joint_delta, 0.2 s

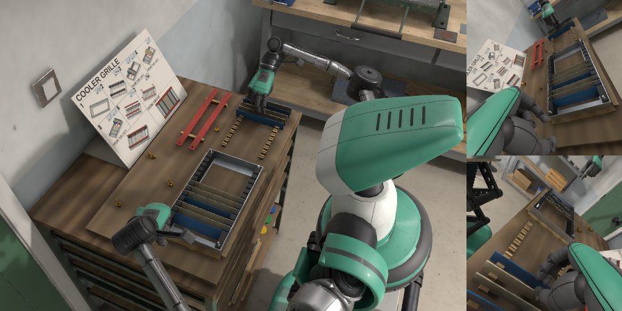R joints 76 76 -57 80 127 -95 -84, 463 -396 77, 0 12 -99, 0 99 12, 7, tips 15 36 124, 24 58 125, 6 58 126, -10 40 66, -22 39 59. L joints 125 73 -94 100 128 -78 -41, 471 257 200, 0 -6 -100, -33 94 -6, 12, tips 15 -28 124, 15 -66 126, 7 -44 74, -10 -40 66, -21 -39 60. Torso joints 203. Base. Camera 121 662 1080, 26 -60 -75, -91 -40 1

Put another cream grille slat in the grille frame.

R502497501493493492499500t500500500i500500500m500500500r500499499l501500500 L500500500500500500500501t500500500i500500500m500500500r500500500l500500500 B500500500
